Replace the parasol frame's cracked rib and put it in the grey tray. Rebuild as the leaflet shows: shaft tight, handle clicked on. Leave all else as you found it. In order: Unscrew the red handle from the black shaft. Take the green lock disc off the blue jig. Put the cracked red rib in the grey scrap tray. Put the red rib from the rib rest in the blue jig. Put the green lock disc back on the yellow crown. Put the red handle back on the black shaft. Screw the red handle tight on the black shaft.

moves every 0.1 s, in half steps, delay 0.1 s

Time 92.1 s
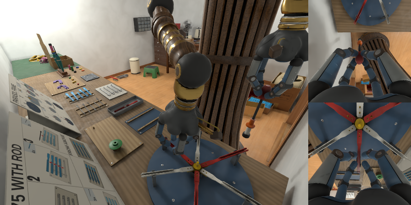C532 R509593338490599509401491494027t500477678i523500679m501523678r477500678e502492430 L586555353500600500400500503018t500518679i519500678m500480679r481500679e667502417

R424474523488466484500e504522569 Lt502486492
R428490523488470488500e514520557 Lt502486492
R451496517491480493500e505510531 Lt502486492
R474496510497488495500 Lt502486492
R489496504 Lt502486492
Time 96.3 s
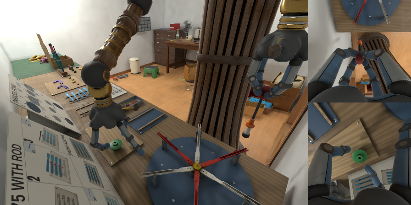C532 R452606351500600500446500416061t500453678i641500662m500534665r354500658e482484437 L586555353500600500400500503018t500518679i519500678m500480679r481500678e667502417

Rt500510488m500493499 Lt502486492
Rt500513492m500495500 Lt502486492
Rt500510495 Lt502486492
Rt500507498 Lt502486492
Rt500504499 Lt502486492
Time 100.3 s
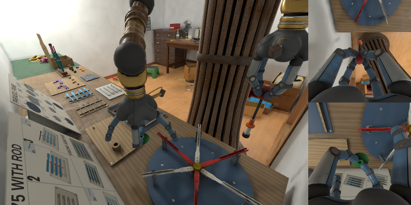C532 R488592336500600500507500400018t500481662i621500675m500518661r379500675e485485435 L586555353500600500400500503018t500518679i519500678m500480679r481500678e667502417

R613498458498446500500e515486440 Lt502486492
R611498458498446498500 Lt502486492
R611496458500446498500 Lt502486492
R611498458500446500500 Lt502486492
R599508462498452500500 Lt502486492
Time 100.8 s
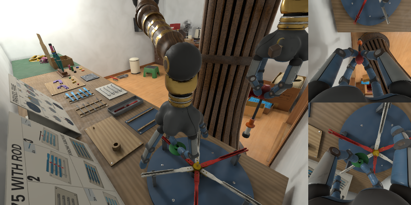C532 R518592325499600500556501417018t500481662i621500675m500518661r379500675e491481417 L586555353500600500400500503018t500518679i519500678m500480679r481500678e667502417

R573528475498464498500 Lt502486492
R541538486498478498500 Lt502486492
R515532496 Lt502486492r521499488
R502520502 Lt502486492
R497508504 Lt502486492
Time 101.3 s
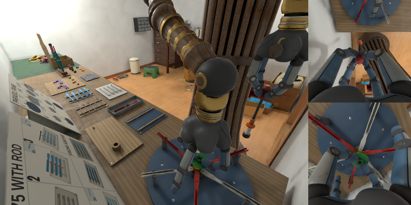C532 R529600321500600500571500429018t500481662i621500675m500518661r379500675e500480408 L586555353500600500400500503018t500518679i519500678m500480679r481500679e667502417

R500502502 Lt502486492
R500500502 Lt502486492
Lt502486492
Lt502486492
Lt502486492
Lt502486492
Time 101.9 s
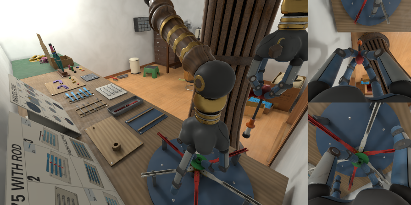C532 R529600321501600500570499429018t500481662i621500675m500518661r379500675e500480408 L586555353500600500400500503018t500518679i519500678m500480679r481500679e667502417

Lt502486492m501524486
R497498504 Lt502486492
Lt502486492
Rt500502499 Lt502486492
Lt502486492
Lt502486492
Lt502486492
R500502502 Lt502486492
R500508502 Lt502486492
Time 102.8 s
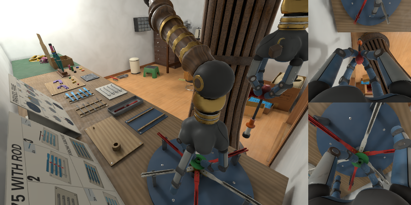C532 R529601321501600500570499429018t500481662i621500675m500518661r379500675e500480408 L586555353500600500400500503018t500518679i519500678m500480679r481500679e667502417

R502510502 Lt502486492
R502510502 Lt502486492
R502510502 Lt502486492
R500510502 Lt502486492
R500508502 Lt502486492
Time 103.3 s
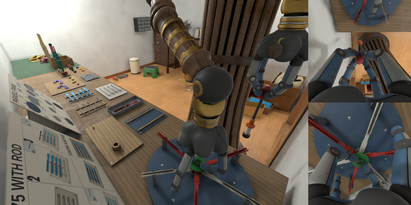C532 R529604321501600500570499429018t500481662i621500675m500518661r379500675e503480407 L586555353500600500400500503018t500518679i519500678m500480679r481500679e667502417

R500508502 Lt502486492
R500510502 Lt502486492
R502508502 Lt502486492
R502504502 Lt502486492
Lt502486492
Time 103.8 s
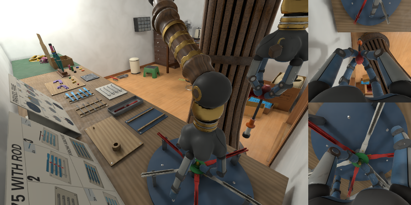C532 R529607321501600500570499429018t500481661i621500675m500518661r379500675e504480406 L586555353500600500400500503018t500518679i519500678m500480679r481500679e667502417

Lt502486492
Lt502486492
R500500502 Lt502486492
Lt502486492
Rm500498499 Lt502486492m500524486
Rt500501500m500499500 Lt502486492
Rt500499500m500501500 Lt502486492
Rt500498500m500502500 Lt502486492
Rt500497500m500503500 Lt502486492
Lt502486492
Rt500498501 Lt502486492
Rt500498501m500502501 Lt502486492
R501492504t500498501e493496493 Lt502486492
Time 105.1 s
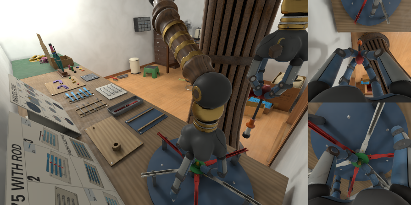C532 R529607320501600500570499429023t500479661i621500675m500521661r379500675e504480406 L586555353500600500400500503018t500518679i519500678m500480679r481500679e667502417

R501476504t500498501m500502501 Lt502486492
R497452504i507500496r493500496 Lt502486492
R492424513500496500500t500499501i515500491r485500491 Lt502486492
R486414526502492500500i518500488m500501501r482500488 L498496502t502486492
R474436551502486500500i515500489r485500489e434494549 L490490499500498500500t502486492
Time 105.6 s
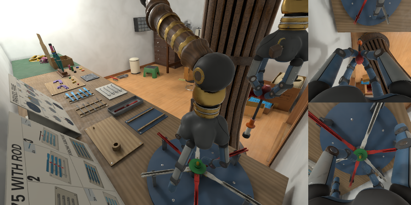C532 R527592323500600499572499431027t500477662i634500667m500523662r366500667e493480414 L586555353500600500400500503018t500518679i519500678m500480679r481500679e667502417

R463466571502480500500i510500492r490500492e431494558 L485484494500496500500t502486492
R453478582502476500500i507500495r493500495e437496571 L472474486500494500500t502486492
R452482588502474498500r496500497e442496576 L453460475500490500500t502486492
R450482592502474500500e442490578 L440452469500486500500t502486492
R447484597504472501500e437482580 L425456458498484498500t502486492
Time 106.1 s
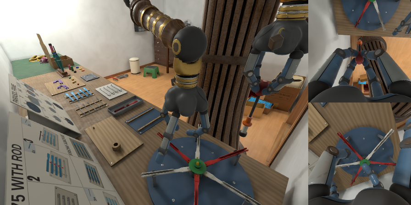C532 R516585344500600498586499448027t500477662i646500658m500523663r354500658e475479435 L576547348500600501400500495018t500518679i519500678m500480679r481500679e653503413

R444484605504470501500e433472581 L410466450498482498500t502486492
R441486606504468501500 L399478444500478500500t502486492
R444488603504470501500 L396490442498476500500t502486492
R457490583504476499500i500500499 L394496440498476502500t502486492
R474492555502484498500 L396498440498476502500t502486492
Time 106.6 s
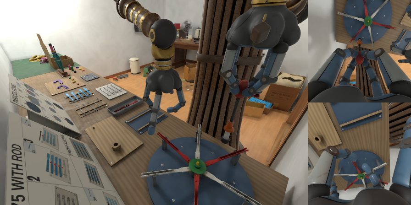C532 R501581370500600499596500473027t500477662i645500658m500523663r354500658e458470457 L548542332501600501403501474018t500518679i519500678m500480679r481500679e618499404

R488496528502492500500i501500499 L403498443498478502500t502486492
L415498449496480501500t502486492
L443506465496486501500t502486492
R504498501502500500500 L472514484t502486492
L494518497t502486492
